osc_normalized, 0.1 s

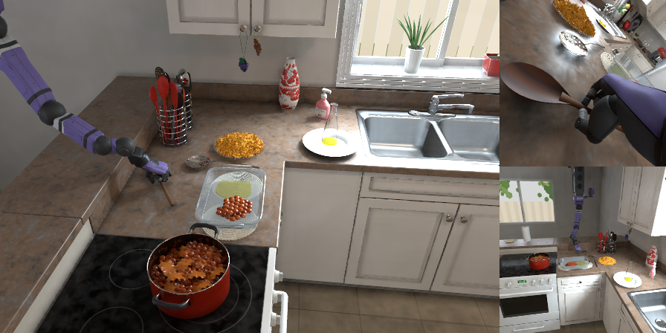R -107 -593 7, 0 1 -100, 35 -94 0, 0, tips 16 37 104, 19 56 103, 7 33 71, -8 29 64, -17 31 56. Base. Camera -1494 -1070 1032, 83 6 -55, 7 -100 0

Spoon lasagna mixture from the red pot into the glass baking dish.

[-0.003, -0.017, 0.062, 0.000, 0.000, 0.000, 0.99, 0.000, 0.000, 0.000, 0.000, 0.000, 0.000, 0.000, 0.000, 0.000, 0.000, 0.000, 0.000, 0.000, 0.000, 0.000, 0.000, 0.000, 0.000]
